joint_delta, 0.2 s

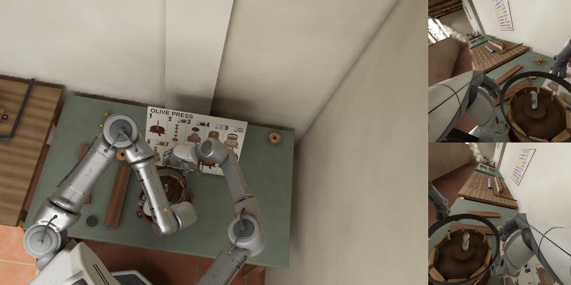R joints 94 22 -100 61 -29 57 121, 587 142 253, -25 -3 -97, -11 99 0, 60, tips 12 13 134, 24 93 135, 6 87 135, -11 44 66. L joints 109 32 -99 131 114 -95 -129, 433 102 251, 23 11 -97, 42 -91 -1, 60, tips 12 -12 134, 25 -89 135, 7 -89 136, -11 -43 71. Torso joints 761. Base. Camera 108 -213 1769, 40 18 -90, 62 -78 11

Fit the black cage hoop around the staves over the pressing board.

R487497496507494484498485t500506500i501497500m500500500r500501499 L487491482498475512507485t501494500i501508499m500500500r500500500 T499 B500500500
